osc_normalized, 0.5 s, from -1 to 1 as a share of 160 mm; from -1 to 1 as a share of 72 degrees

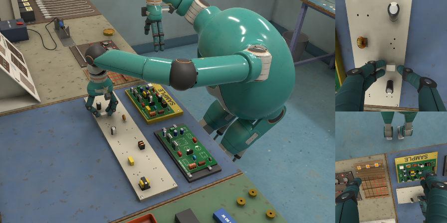R 362 -86 207, 0 0 -100, 0 100 0, 126, tips 0 -75 146, 12 74 147, -12 74 147. L 612 89 32, -4 0 -100, 99 10 -4, 25, tips 0 21 146, 12 -21 147, -12 -20 147. Base. Camera 802 1104 834, -32 -72 -61, -93 37 5

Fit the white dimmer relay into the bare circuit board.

[0.000, 0.000, 0.000, 0.000, 0.000, 0.000, -1.00, 0.000, 0.000, 0.000, 0.000, 0.000, 0.000, 0.000, 0.000, 0.000, -0.003, -0.001, -0.018, 0.000, 0.000, 0.000, 0.98, 0.000, -0.023, -0.007, 0.000, 0.014, -0.002, 0.000, 0.023, 0.000, 0.000, 0.000, 0.000]
